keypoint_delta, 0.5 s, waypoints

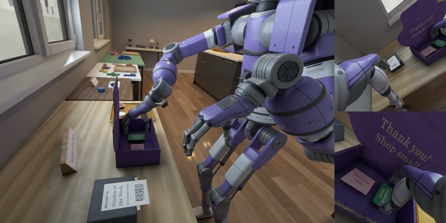R -100 408 631, 0 100 0, -98 0 -21, 76, tips 17 1 124, 21 92 125, 4 92 125, -12 91 121. L 127 240 337, 0 100 0, 98 0 21, 96, tips 15 12 123, 21 -106 124, 4 -106 125, -13 -107 122. Camera 461, 4 43 90, 100 -10 0

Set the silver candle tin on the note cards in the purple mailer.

R489446576510501474487498505t500496500i500505500m500505500r500506500 L500500500
